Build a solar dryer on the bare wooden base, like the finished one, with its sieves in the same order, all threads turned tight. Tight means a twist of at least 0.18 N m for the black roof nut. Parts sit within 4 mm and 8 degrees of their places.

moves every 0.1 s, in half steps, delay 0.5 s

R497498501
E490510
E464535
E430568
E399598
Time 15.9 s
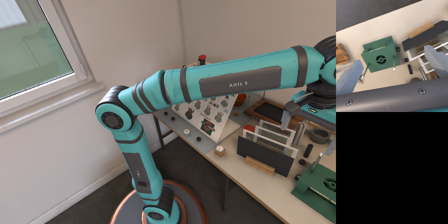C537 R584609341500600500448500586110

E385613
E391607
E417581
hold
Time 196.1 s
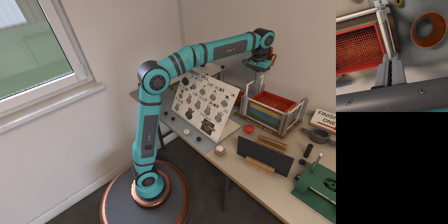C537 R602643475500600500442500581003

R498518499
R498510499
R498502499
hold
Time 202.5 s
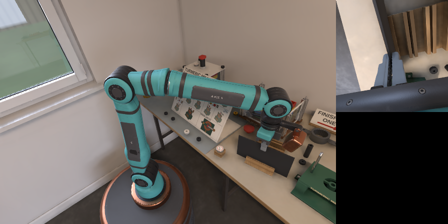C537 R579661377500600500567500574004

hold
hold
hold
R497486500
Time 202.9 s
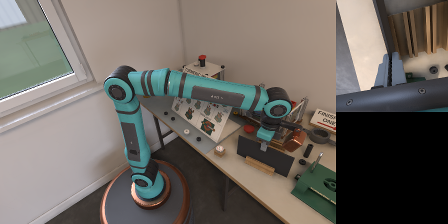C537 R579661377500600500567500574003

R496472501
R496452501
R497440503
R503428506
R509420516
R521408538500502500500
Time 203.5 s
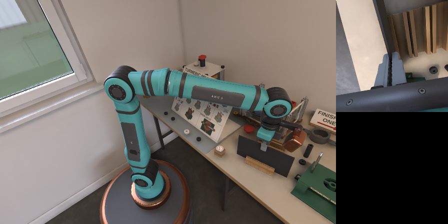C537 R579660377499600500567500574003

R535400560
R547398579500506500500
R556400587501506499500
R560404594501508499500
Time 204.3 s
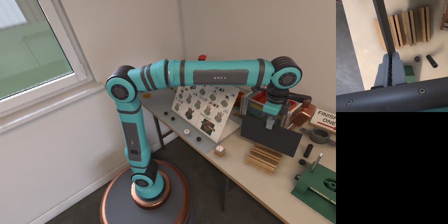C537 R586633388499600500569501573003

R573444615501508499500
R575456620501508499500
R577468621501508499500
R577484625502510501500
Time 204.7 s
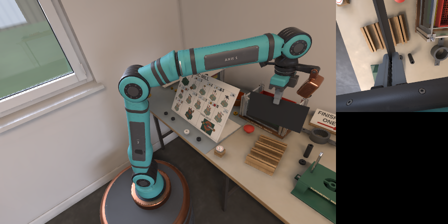C537 R597618406500600500572500569003

R579498624502510501500
R578514623502508501500
R574526617501506498500
R565536603501506498500
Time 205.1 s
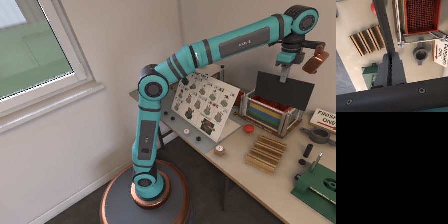C537 R611608426500600500576500565003

R553542585
R534540555
R516534532
R505518511
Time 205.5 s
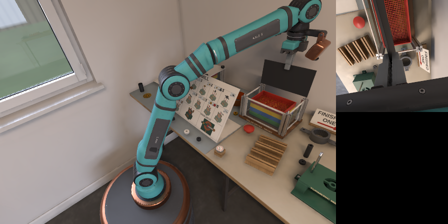C537 R625609448499600500580501561003

R498504503
hold
hold
hold
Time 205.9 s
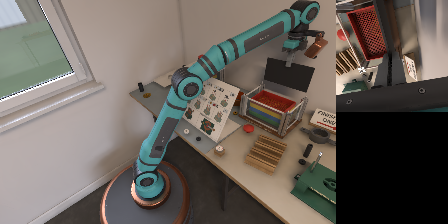C537 R635617462499600500581500559003

R497506500
R497516500
R496524502
R494526501
R494522501
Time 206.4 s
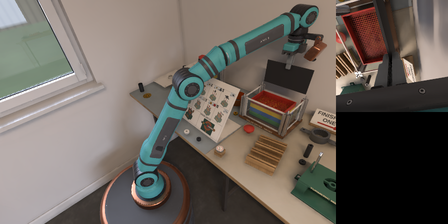C537 R635618463500600500581500559003

R497518500
R497512500
R497508500
R497504500
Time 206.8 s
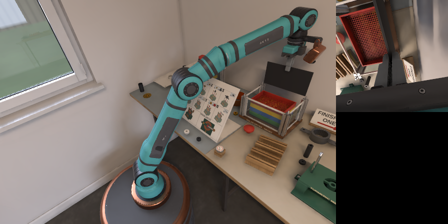C537 R635622463500600500581500559003

hold
hold
hold
R497508500
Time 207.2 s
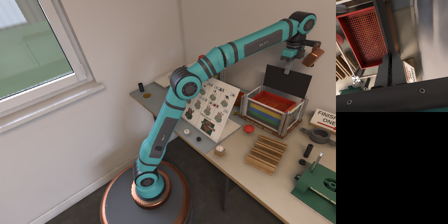C537 R635626463500600500581500559003

R497522500
R497540500
R497552500
R497558500
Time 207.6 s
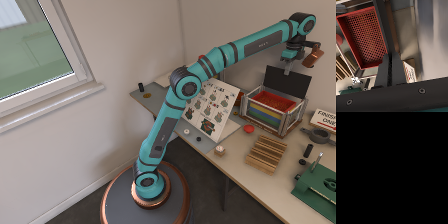C537 R635626463500600500581500559003

R497562500
R497560500
R497562500
R497560500
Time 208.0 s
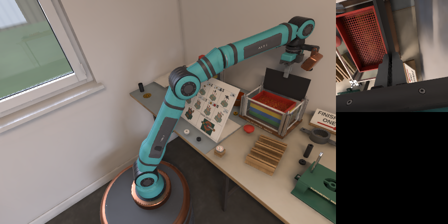C537 R635633463500600500581500559003

R497560500
R497552500
R497544500
R497530500
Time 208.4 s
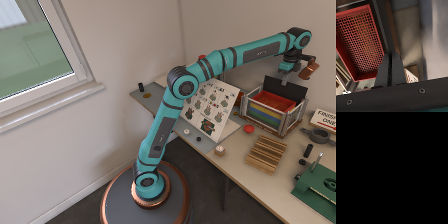C537 R635644463500600501581500559003

R497518500
hold
R497500500
hold
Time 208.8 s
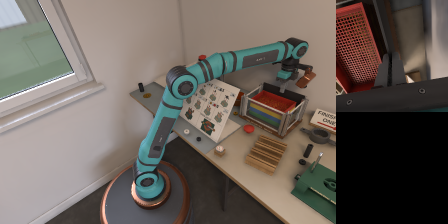C537 R635655463500600500581500559003

hold
R497498500500500500515
hold
hold
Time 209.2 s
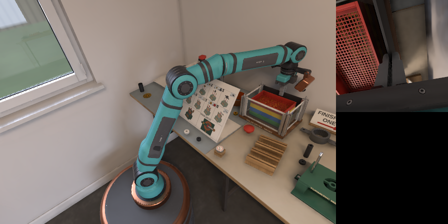C537 R635657463500600500581500559003

hold
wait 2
R497484500
R497468500
R497444500
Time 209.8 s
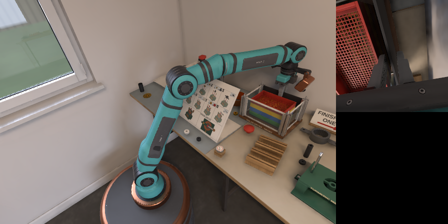C537 R635657463500600500581500559018

R496428502
R491424506
R481434513500500500540
R454448529500500500540
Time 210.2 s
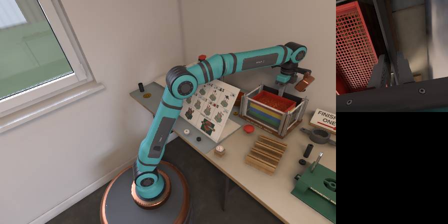C537 R635656463500600500581500559018

R428456549500500500539
R399466568
R384476579
R374486584
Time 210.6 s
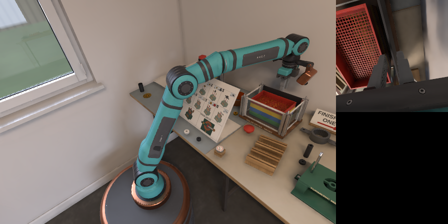C537 R635645463500600500581500559019

R372488588
R372488588
R371488586
R371488586
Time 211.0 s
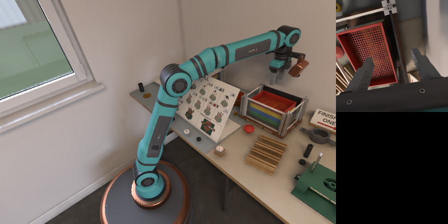C537 R622638472500600500581500559067

R371488586
R372490588
R372490588
R371490587
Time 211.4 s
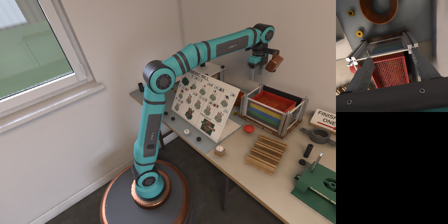C537 R600636487500600500581500559067

R371490586
R372490588
R374492592
R378494594
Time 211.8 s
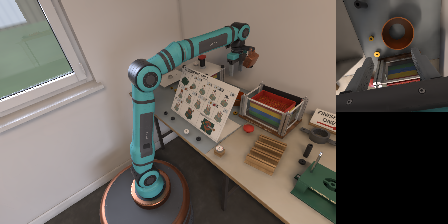C537 R577635503500600500581500559067

R379498595
R382502597
R386504600502496501500
R390508603502486501500
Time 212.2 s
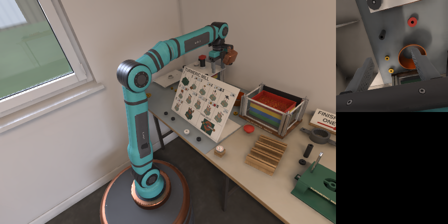C537 R555634518500600500581500559067

R393512605502472501500
R396516609502458501500
R400520612500450500500
R405524617500444500500
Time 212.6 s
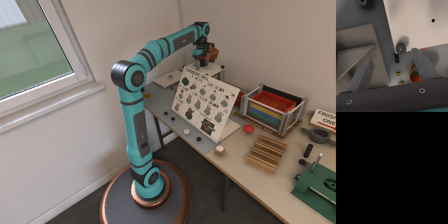C537 R534634535500600500581500559067

R408528619501442501500
R414532622501438502500
R418534623501438502500
R426540626501438502500
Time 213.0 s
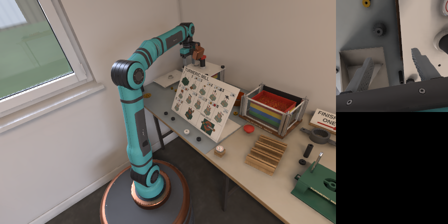C537 R515636554500600500569500572067

R430544627501442502500
R436552623502446501500
R442560618502450500500
R452576601502460500500
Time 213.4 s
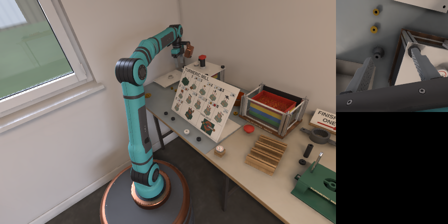C537 R499642575501600500540500592067

R462588581502472500500
R476598555
R485596533
R492578515
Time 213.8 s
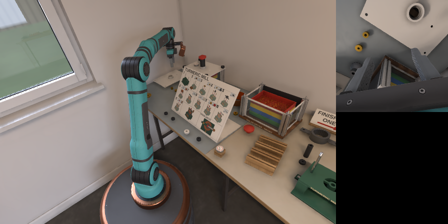C537 R487650597500600499506501600067

R495554506500500500500
R498524500
hold
hold
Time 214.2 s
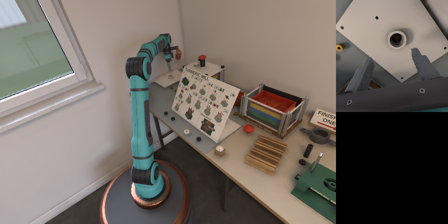C537 R480666611500600500490500599067

hold
hold
hold
R500496496
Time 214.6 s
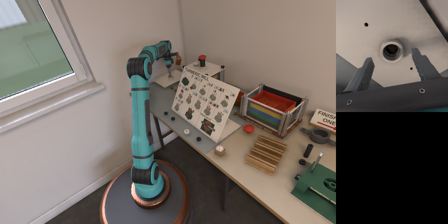C537 R479676613500600500490500599067

R501496494
hold
R500496496
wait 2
R500504498
R500514498
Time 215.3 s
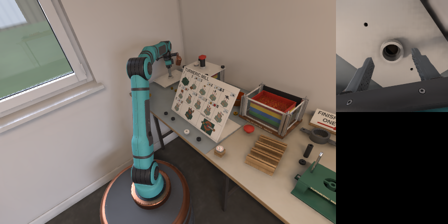C537 R480676612500600500490500599067

R502530498
R500540498
R500538498
R500528498
R500512498
hold
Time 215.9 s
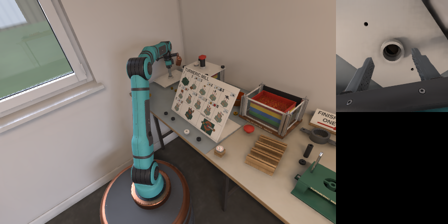C537 R480677612500600500490500599067

hold
R498496498500500500491
hold
R498498498500500500491
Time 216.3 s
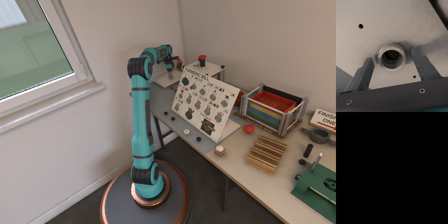C537 R480684612500600500490500599067

R500498498
R500498498502500500491
hold
hold
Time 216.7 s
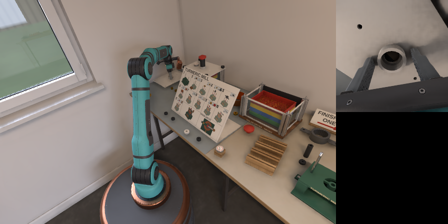C537 R480684613500600500490500599058

hold
R500484498500500500491
R500466498
R498436498
